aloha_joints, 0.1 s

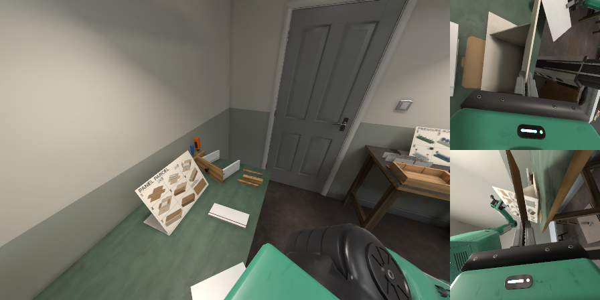R joints -54 36 4 104 143 -69 -45, 171 -271 80, 40 92 3, 0 3 -100, 3. L joints 14 63 -22 134 100 -89 -8, 324 234 262, -29 -52 -81, -80 -34 50, 3. Torso joints 751. Base. Head -46 30. Camera 114 -64 787, 61 -62 -50, -72 -70 0
[0.238, 1.099, -0.378, 2.333, 1.745, -1.558, -0.143, 0.03, -0.951, 0.620, 0.069, 1.819, 2.498, -1.203, -0.778, 0.02, 0.751, 0.000, 0.000, 0.000, -0.797, 0.521]

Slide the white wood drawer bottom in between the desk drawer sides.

[0.377, 0.933, -0.493, 2.311, 1.667, -1.605, -0.019, 0.00, -1.013, 0.543, 0.178, 1.827, 2.472, -1.331, -0.752, 0.00, 0.751, 0.000, 0.000, 0.000, -0.797, 0.522]
